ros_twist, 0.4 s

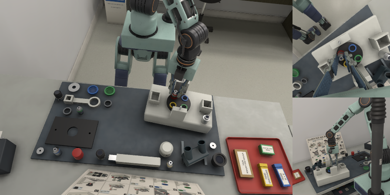R 384 173 133, -1 0 -100, 36 93 0, 23. Base. Camera 862 56 767, -56 -1 -83, -9 99 5

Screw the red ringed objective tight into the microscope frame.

twist: {linear: {x: 0.000, y: 0.000, z: -0.005}, angular: {x: 0.00, y: 0.00, z: 0.00}}
gripper: {position: 0.018}
cmd_vel: {linear: {x: 0.000, y: 0.000}, angular: {z: 0.000}}
